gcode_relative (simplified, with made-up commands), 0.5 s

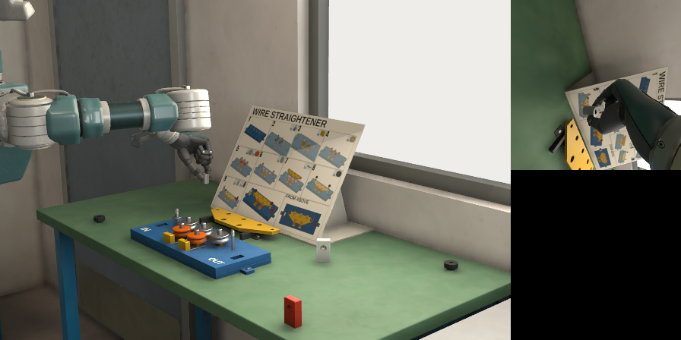R 618 -96 111, 11 -55 -83, 98 19 1, 8, tips 15 30 124, 15 61 125, 7 45 62, -10 43 56, -22 42 51. Base. Camera -767 -1571 602, 71 66 -23, 68 -74 -2

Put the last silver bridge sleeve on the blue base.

G91 G1 X-68.0 Y-95.8 Z0.9 A0.0 B0.5 C-8.4 S0.0
